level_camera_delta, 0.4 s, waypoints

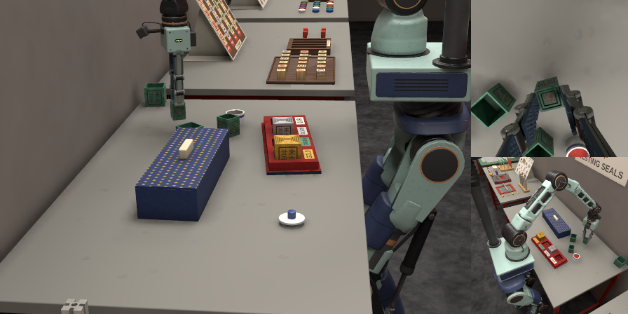R -164 511 1815, -2 100 0, -26 0 97, 33. Base. Camera 614, -1 35 94, 100 3 0

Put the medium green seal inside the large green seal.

R618464478501446499467 B500500500
